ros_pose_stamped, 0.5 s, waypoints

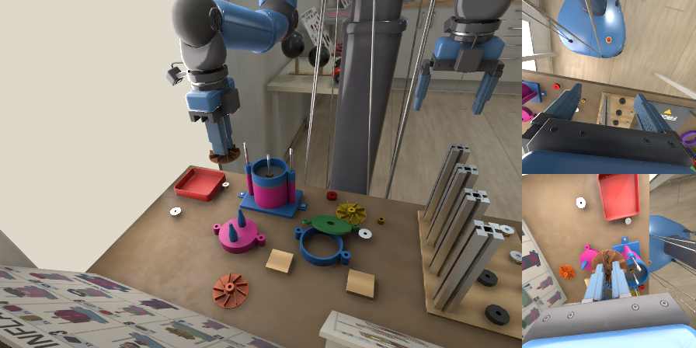R 426 -241 187, 0 1 -100, -100 1 0, 15. L 213 171 213, 0 0 -100, 0 100 0, 94. Base. Camera 830 22 462, -73 -33 -60, -36 93 -8
right_pose: {position: {x: 0.4257, y: -0.2411, z: 0.1867}, orientation: {x: -0.704, y: 0.710, z: 0.004, w: 0.002}}
right_gripper: {position: 0.0151}
left_pose: {position: {x: 0.2127, y: 0.1709, z: 0.2128}, orientation: {x: 0.000, y: -1.000, z: 0.000, w: 0.000}}
left_gripper: {position: 0.0940}
base: {forward: 0.0000, left: 0.0000, turn_left: 0.000}

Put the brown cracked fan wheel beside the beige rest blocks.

right_pose: {position: {x: 0.4773, y: -0.3088, z: 0.0813}, orientation: {x: -0.704, y: 0.710, z: 0.001, w: 0.001}}
right_gripper: {position: 0.0122}
left_pose: {position: {x: 0.2125, y: 0.1710, z: 0.2128}, orientation: {x: 0.000, y: -1.000, z: 0.000, w: 0.000}}
base: {forward: 0.0001, left: 0.0001, turn_left: 0.000}
